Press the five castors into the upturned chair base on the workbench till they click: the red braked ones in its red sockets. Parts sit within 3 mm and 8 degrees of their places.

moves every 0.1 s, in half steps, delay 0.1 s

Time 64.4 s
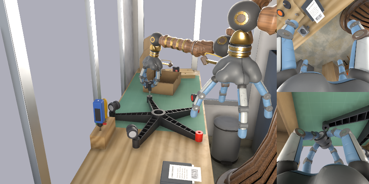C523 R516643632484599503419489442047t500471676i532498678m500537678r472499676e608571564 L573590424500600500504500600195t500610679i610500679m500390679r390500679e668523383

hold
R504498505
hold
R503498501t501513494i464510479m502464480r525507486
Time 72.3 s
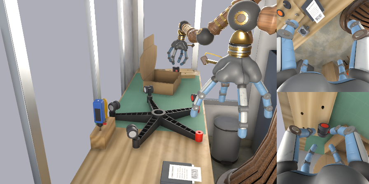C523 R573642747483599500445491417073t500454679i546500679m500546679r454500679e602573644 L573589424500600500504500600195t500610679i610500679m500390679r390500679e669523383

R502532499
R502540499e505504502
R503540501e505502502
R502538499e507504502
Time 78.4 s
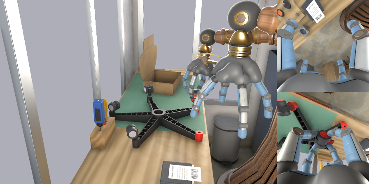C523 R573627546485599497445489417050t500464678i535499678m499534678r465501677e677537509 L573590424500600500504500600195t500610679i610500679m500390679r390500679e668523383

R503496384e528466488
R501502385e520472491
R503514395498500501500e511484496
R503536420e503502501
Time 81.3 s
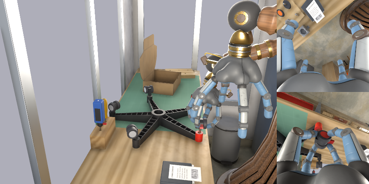C523 R573648513485599495445488417050t500464678i535500678m500534678r465501677e680540511 L573590424500600500504500600195t500610679i610500679m500390679r390500679e668522383

R503518503
R503512501
R503506501i463501478m508469483
hold
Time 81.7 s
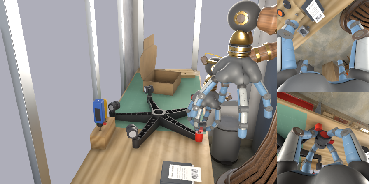C523 R573652513485599495445488417050t500464678i535500678m500534678r465501677e680542512 L573590424500600500504500600195t500610679i610500679m500390679r390500679e668522383

hold
R503512503
R501524504
R501528504
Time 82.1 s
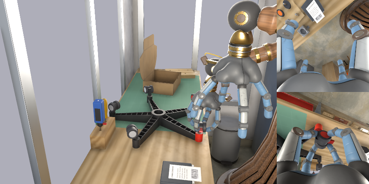C523 R573653513485599495445487417050t500465677i535500678m500534678r465501677e680543512 L573589424500600500504500600195t500610679i610500679m500390679r390500679e668522383

R502534506i466500482m500467482r531498484
R502534506
hold
R505518502e496502499
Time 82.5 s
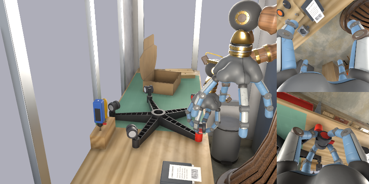C523 R573654513484599495445487417050t500466676i535501677m499535678r465502676e679544513 L573589424500600500504500600195t500610679i610500679m500390679r390500679e668523383

R507506502e499494496
R506496500
R506490500
R506490500
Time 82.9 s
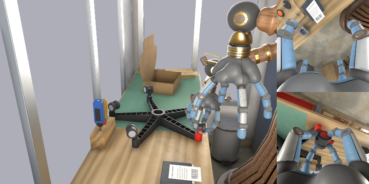C523 R573653513485599495445488417050t500464677i535500678m498534678r465501677e679543512 L572590424500600500504500600195t500610679i610500679m500390679r390500679e668523383

hold
hold
hold
hold
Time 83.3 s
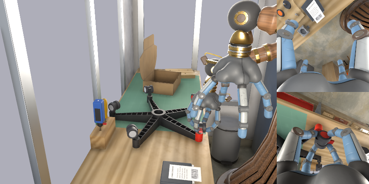C523 R573653513485599495445488417050t500464678i535500678m499534678r465501677e680543512 L573589424500600500504500600195t500610679i610500679m500390679r390500679e668522383

R502496499t500518492i474500488m501475488r524500489
R502498499t500506498i491500497m500491497r509500497
R503498501t500499500i501500500m500501500r499500500
R503496501t500499500m500501500r499500500
R503474501t500499499i501500499m500502499r499500499
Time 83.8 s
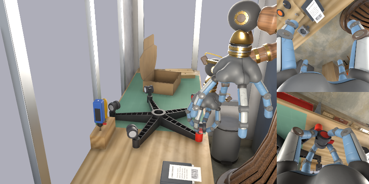C523 R573653513485599495445488417054t500462678i537500678m498536678r463501678e680543512 L573589424500600500504500600195t500610679i610500679m500390679r390500679e668522383

R503444501t500498499i502500499m500502499r499500499
R500416500t500495500i507500500m500507500r495500500e510454480
R498402501t500488501i513501501m501514501r487499501e504444475
R485398495t500489501i513501501m501514501r487499502e494444477
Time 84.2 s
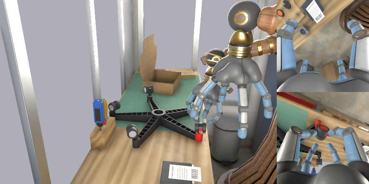C523 R573637513485599494445487417066t500456678i543500678m499542678r458501677e682534508 L573590424500600500504500600195t500610679i610500679m500390679r390500679e668522383

R473402491t500492501e480450480
R469418490i504500500e475458484
R473438491m501502500e479468488
R481458494t500499500r499500500
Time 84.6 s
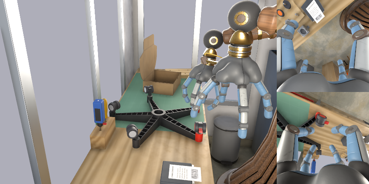C523 R567619510485599495445488417083t500449679i552500679m499551679r449500679e678525504 L572590424500600500504500600195t500610679i610500679m500390679r390500679e668523383

R490474497
R498488501
hold
hold
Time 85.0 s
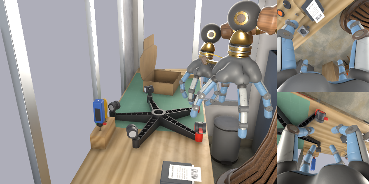C523 R565615510485599495445488417085t500448679i552500679m500552679r448500679e677523504 L573589424500600500504500600195t500610679i610500679m500390679r390500679e668522383

R501500502
hold
hold
hold
hold
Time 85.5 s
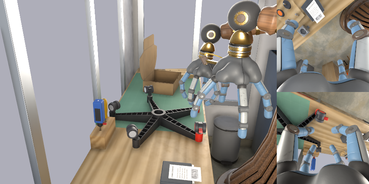C523 R565616509485599495445488417085t500448679i552500679m500552679r448500679e677523504 L573590424500600500504500600195t500610679i610500679m500390679r390500679e668522383

hold
hold
hold
hold
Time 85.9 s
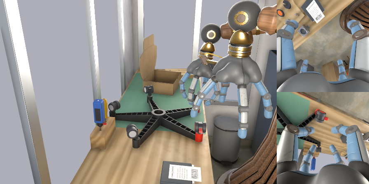C523 R565616509485599495445488417085t500448679i552500679m500552679r448500679e677523504 L573590424500600500504500600195t500610679i610500679m500390679r390500679e668522383

hold
hold
hold
hold
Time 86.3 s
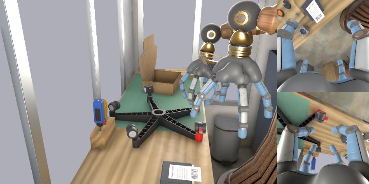C523 R565616509485599495445488417085t500448679i552500679m500552679r448500679e677523504 L573590424500600500504500600195t500610679i610500679m500390679r390500679e668522383

done
